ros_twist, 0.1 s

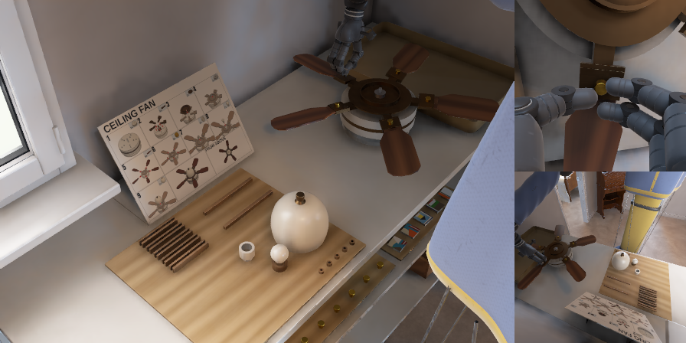R 1017 -381 934, -8 18 -98, -21 96 20, 4, tips 0 -15 159, 15 15 161, -15 8 158. Base. Camera -250 747 1996, 64 -39 -66, -55 -84 -3

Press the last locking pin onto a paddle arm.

twist: {linear: {x: 0.000, y: 0.000, z: 0.000}, angular: {x: 0.00, y: 0.00, z: 0.00}}
gripper: {position: 0.000}
thumb: {thumb_x: 0.000, thumb_y: 0.000, thumb_z: 0.000}
index: {index_x: 0.000, index_y: 0.000, index_z: 0.000}
middle: {middle_x: 0.000, middle_y: 0.000, middle_z: 0.000}
cmd_vel: {linear: {x: 0.000, y: 0.000}, angular: {z: 0.00}}
